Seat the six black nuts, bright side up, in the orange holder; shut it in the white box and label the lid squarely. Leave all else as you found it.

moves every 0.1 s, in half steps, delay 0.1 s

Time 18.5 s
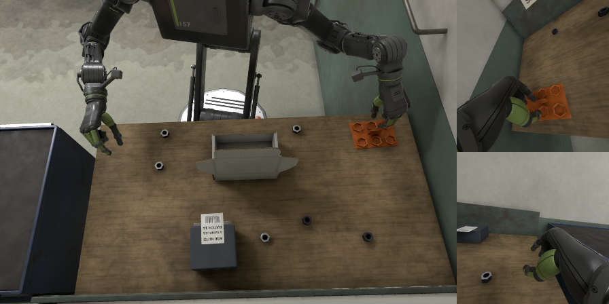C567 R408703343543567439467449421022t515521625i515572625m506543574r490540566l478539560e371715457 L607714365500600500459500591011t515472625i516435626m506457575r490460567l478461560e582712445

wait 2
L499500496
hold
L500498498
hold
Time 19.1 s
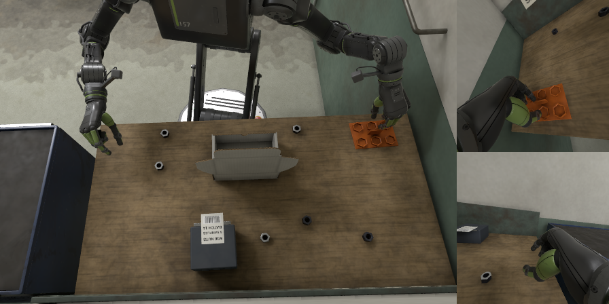C567 R408703343543567439467449421022t515521625i515572625m506543574r490540566l478539560e371715457 L607715365500600500459500591011t515472625i516435626m506457575r490460567l478461560e582712445

hold
L501502496
R498500498 L502508488
L505516483
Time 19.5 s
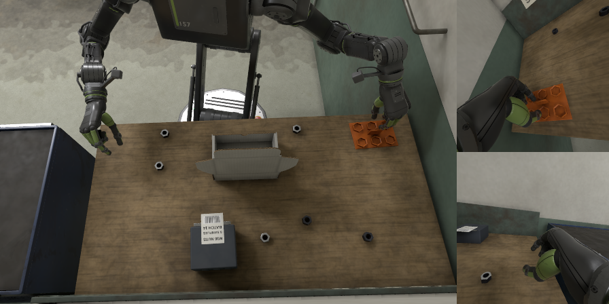C567 R408703343543567439467449421022t515521625i515572625m506543574r490540566l478539560e371715457 L608715365500600500459500591011t515472625i516435626m506457575r490460567l478461560e582712445

L507522481
L507524485
L504522491t500494500i500507500
L499514496
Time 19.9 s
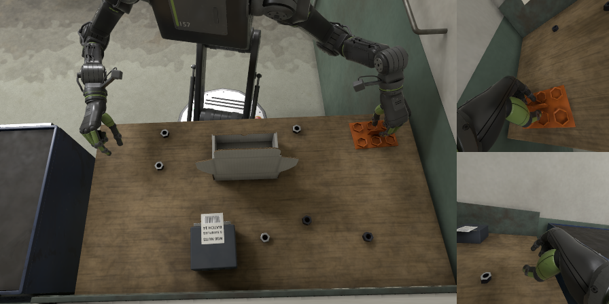C567 R408703343543567439467449421022t515521625i515572625m506543574r490540566l478539560e371715457 L609720361500600500459500591011t515472625i516435626m506457575r490460567l478461560e582712443

L498508500t500494500i500507500
Lt500495500i501507500
Lt500495500i501507500
Lt500495500i501507499
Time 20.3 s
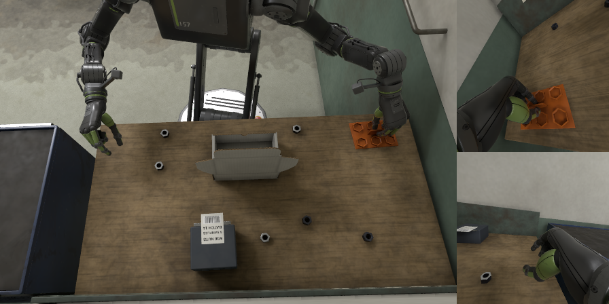C567 R408703343543567439467449421022t515521625i515572625m506543574r490540566l478539560e371715457 L609722361500600500459500591000t515465625i516443626m506457575r490460567l478461560e581713444

Lt500495500
L498500500t500497499i501505499r500500499l500500499
Lt501491497i502510497m500500498r500500498l500500498
Lt502487494i503516494m500500497r500500497l501500497
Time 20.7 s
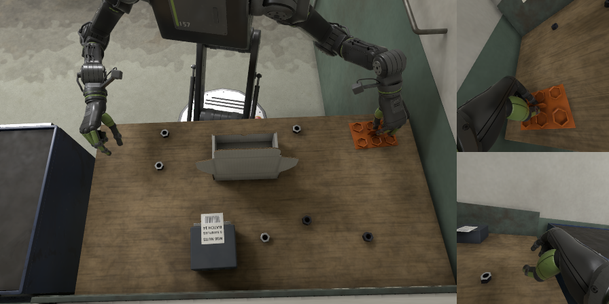C567 R408703343543567439467449421022t515521625i515572625m506543574r490540566l478539560e371715457 L609722361500600500459500591000t515463625i517447626m506457575r490460566l478461560e581713444

Lt502485494m500500497r500500497
Lt502484494i502516494m500500497r500500497l501499497
Li501515494m500500497r500500497
Lm500500497r500500497l501499498
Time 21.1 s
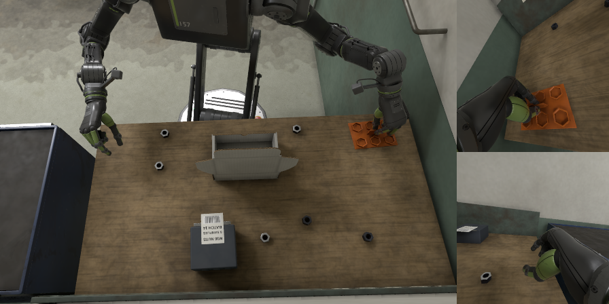C567 R408703343543567439467449421022t515521625i515572625m506543574r490540566l478539560e371715457 L609722361500600500459500591000t516462624i521449626m506456571r490460562l479460556e581713444

Lm500500497r500500497l500500498
L498490500
L498478500m500500497r500499497l500500498
L496466497500502500500
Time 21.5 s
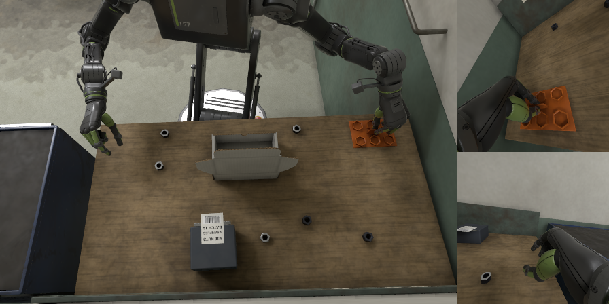C567 R408703343543567439467449421022t515521625i515572625m506543574r490540566l478539560e371715457 L609721361500600500459500591000t516462624i520449626m506456567r490460559l479460554e581713444

L491462496500506500500t503484495m500500497r500499498l500499498
L475468491500514500500
L460478487500524500500m500499498r499499499
L447488480500536500500
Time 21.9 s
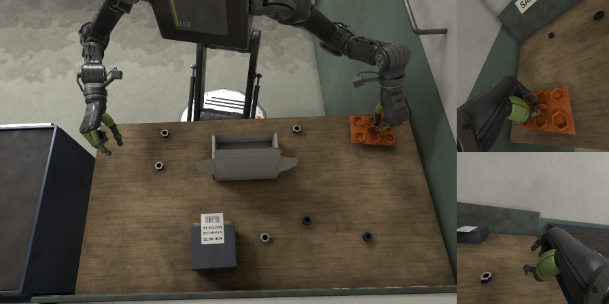C567 R408703343543567439467449421022t515521625i515572625m506543574r490540566l478539560e371715457 L606715360500600500466500594000t516462625i520449626m506456564r490459557l478459552e584711441

L435496476500544500500m500499499r499499499l500499499
L431500475500546500500
L431500475500546500500t504484494r500499499
L431500477500546502500
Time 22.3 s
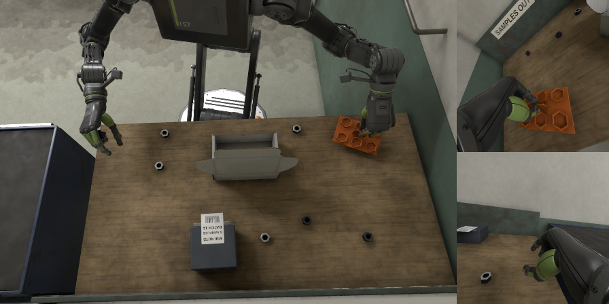C567 R408703343543567439467449421022t515521625i515572625m506543574r490540566l478539560e371715457 L592714355501600500498500600000t516462625i520449626m506455563r490458556l478458551e586709439

L431500477500546502500
L431500475500544502500
L431500475500544502500
L431500477500546500500
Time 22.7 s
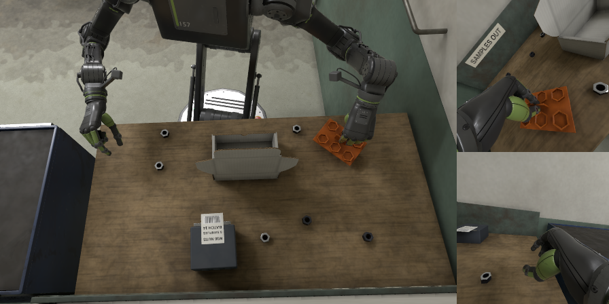C567 R408703343543567439467449421022t515521625i515572625m506543574r490540566l478539560e371715457 L577715349500600500532500595000t516462624i520449626m506455563r490457556l478458551e588707434

L431500477500546500500
L431498475500544502500t505484494
L435500478500542502500
L448510483500536502500
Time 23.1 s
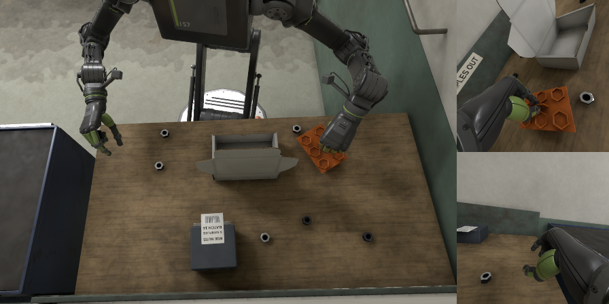C567 R408703343543567439467449421022t515521625i515572625m506543574r490540566l478539560e371715457 L562715344500600501562499578000t517462625i520449626m506455563r490457556l478458551e592703425

R498498502 L464518487498526502500
L481526494498512500500
L492530499
L498524502
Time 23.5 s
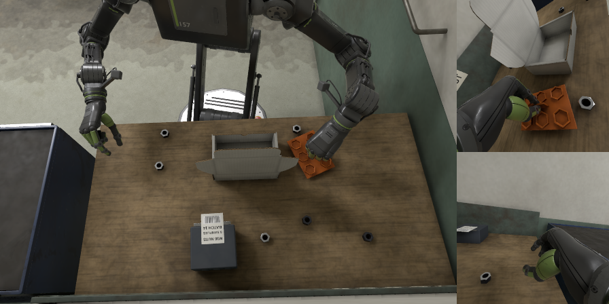C567 R408703343543567439467449421022t515521625i515572625m506543574r490540566l478539560e370715457 L556720341500600500574500567000t517462625i520449626m506455563r490457556l478458551e592702421

L500512500500500502500
L500504500
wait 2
Lt502492498i499509497
Lt499500500i500499500
Lt500502500i500498500
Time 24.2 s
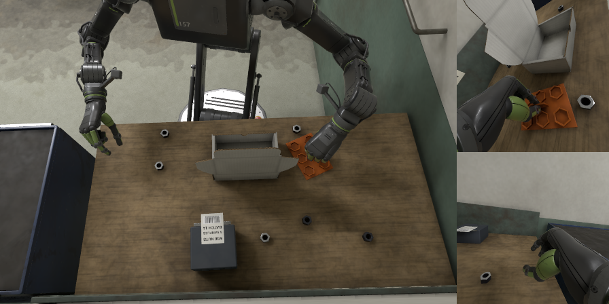C567 R408703343543567439467449421022t515521625i515572625m506543574r490540566l478539560e370715457 L556722341499600499574501567000t517462625i520449626m506455563r490457556l478458551e591704422

Lt501504499i501496500
Lt500510500i499487500m500501503r500501502l500501501
Lt499511499i498486499m500501506r500503503l501503503
Lt498505500i496491500r500502506l500501504
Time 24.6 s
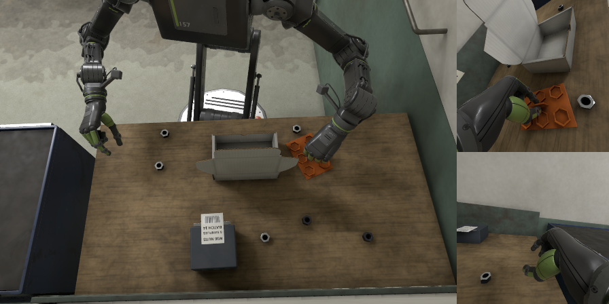C567 R408703343543567439467449421022t515521625i515572625m506543574r490540566l478539560e370715457 L556723341500600500574500567002t517467624i520444626m506455564r490458556l478458551e591704422

Lt498500500m500500506r500501504l500501503
L498492502t499497500i497501500m500500505r500500503l500499504
L498482502500500498500i499501500m500501504r500500502l501501504
L499472504502498500500i499501500m500500502r500500502l501501504
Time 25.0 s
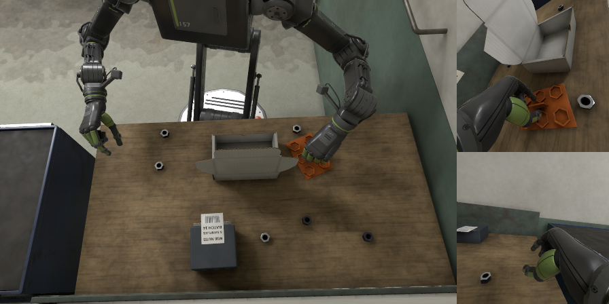C567 R408703343543567439467449421022t515521625i515572625m506543574r490540566l478539560e370715457 L556722341500600500574500567011t515472624i516435626m506456571r490460561l478460555e591704422

L500466512507496507500m500500502r500500502
L497474528513490517500t500508500i499493499r500500502
L494492546522484526500r500500502
L494506558527482531500r500500502
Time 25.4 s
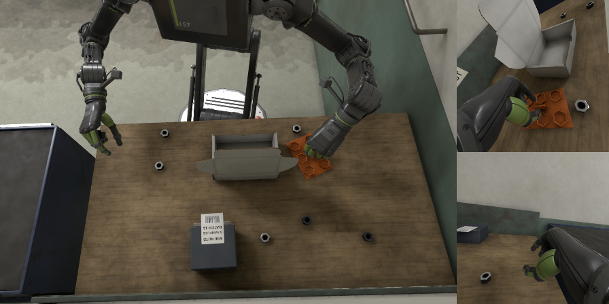C567 R408703343543567439467449421022t515521625i515572625m506543574r490540566l478539560e370715457 L555716344494600505571501570011t515472624i516435626m506457574r490460564l479461559e592703422

L493508562528480534500i500497500
L491510563530480536500
L491510561530482536500
L494510554527484529500
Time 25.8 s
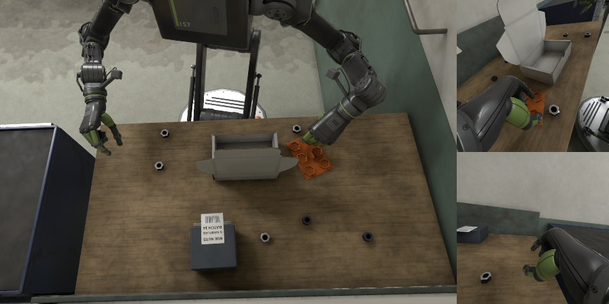C567 R408703343543567439467449421022t515521625i515572625m506543574r490540566l478539560e370715457 L552718358467592522560503580021t515478624i515428625m506457575r490460566l479461559e587709432

L495508540518486522500
L496504524512492514500
L498500510
hold
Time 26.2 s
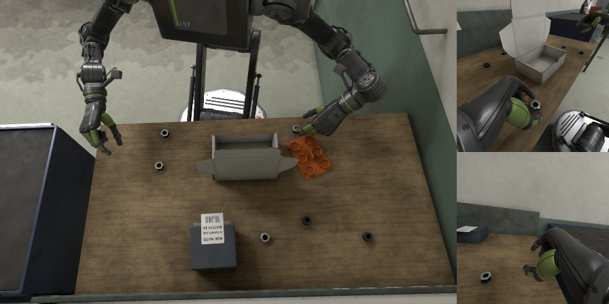C567 R408703343543567439467449421022t515521625i515572625m506543574r490540566l478539560e370715457 L551719368448580530551500586021t515479624i515428625m506457575r490460566l479461559e582713440

hold
L493506493
L490516490500502498500
L486524487500504500500
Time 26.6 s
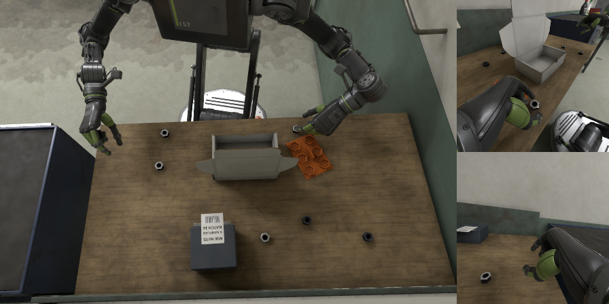C567 R408703343543567439467449421022t515521625i515572625m506543574r490540566l478539560e370715457 L550720368448580531551500586021t515479624i515428625m506457575r490460566l479461559e582713440

L486530485500504500500t500495500i500503500e490512488
L490524490
L495514495t500495500i500504500
Lt500496500i500503500
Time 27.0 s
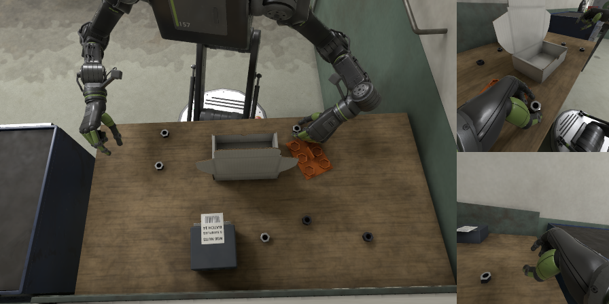C567 R408703343543567439467449421022t515521625i515572625m506543574r490540566l478539560e370715457 L548726365449580532553500585017t515475624i515430625m506457575r490460566l479461559e581714438

L500500500t500496500i500504500
hold
Lt500496500i500504500
Lt499499500i499501500
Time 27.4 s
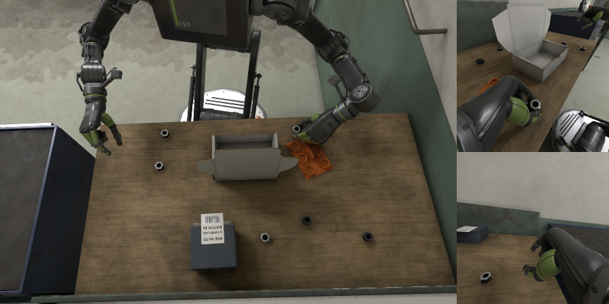C567 R408703343543567439467449421022t515521625i515572625m506543574r490540566l478539560e370715457 L548727365449580532553500585011t516471624i516434625m506457575r490460566l479461559e580715438

Lt500496499i500504499m500500499r500500499
L500486500t500491497i501509497m500500497r500500497l500499498
L500474498500498500500t501487496i502513496l501500497
L508466487500488500500m500500497r500500497l501499497
L519468475500474500500t501487497i502512497m500500497r500500497l501499498
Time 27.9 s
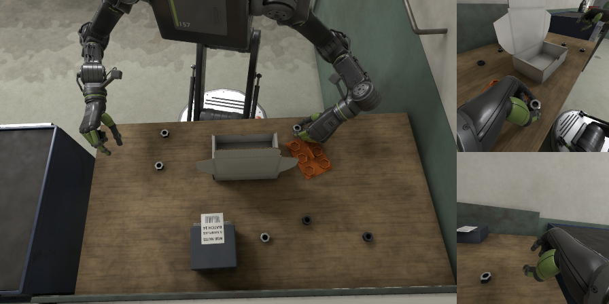C567 R408703343543567439467449421022t515521625i515572625m506543574r490540566l478539560e370715457 L548724365449580532553500585009t515470624i515435625m506457572r490460564l479461558e581714438

L527476462500460500500m500500497r500500497l501500498
L533486455500450500500t501487496m500500497r500500497l500500498
L535488451500446500500m500500497r500500497l500500498
L534488449500446500500
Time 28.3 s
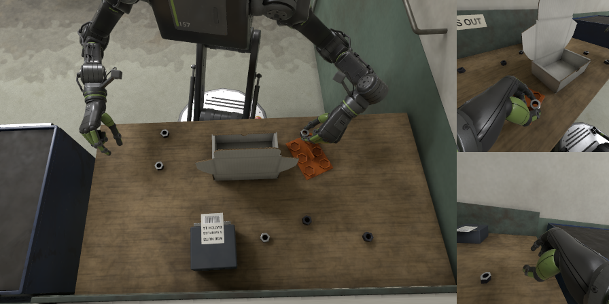C567 R408703343543567439467449421022t515521625i515572625m506543574r490540566l478539560e370715457 L554719357442580516527500596008t515469624i516435625m506456569r490460560l479460555e581714438

L534488449500446500500i501513496m500500497r500499498l500499498
L533490451500446500500
L531490453498448498500m500500497r500499498l500499498
L528494456498452498500e482516485
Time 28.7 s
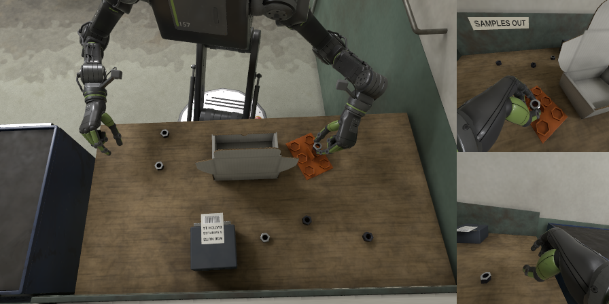C567 R408703343543567439467449421022t515521625i515572625m506543574r490540566l478539560e370715457 L561717345440580492486499599008t515469624i515435625m507456565r490459558l479459553e578716438

L520506467500464500500
L510520479500478500500m500499499r499499499l500499499
L506524491
L500520498
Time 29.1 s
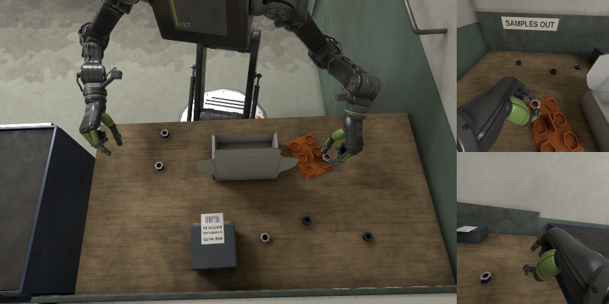C567 R408703343543567439467449421022t515521625i515572625m506543574r490540566l478539560e370715457 L566718337445580476460500592008t515469624i515435625m507456563r490459557l478459551e575720435

L500510502r500498500
L500502502
hold
hold
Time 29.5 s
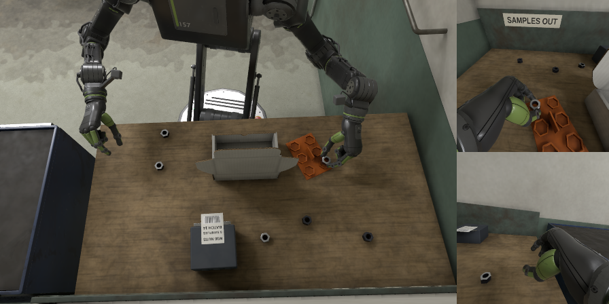C567 R408703343543567439467449421022t515521625i515572625m506543574r490540566l478539560e370715457 L567721337445580476459500591008t515469624i515435625m507455563r490457556l478458551e573720437

L498504500
L498510500
L500512498
L501512496
L498510498
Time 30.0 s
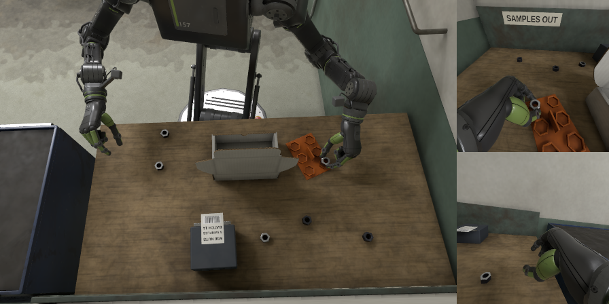C567 R408703343543567439467449421022t515521625i515572625m506543574r490540566l478539560e370715457 L567723336445580476459500591008t515469624i515435625m507455563r490457556l478458551e573721437

L498506500
hold
hold
Lt501491498i502510498
Lt500497499i500503499
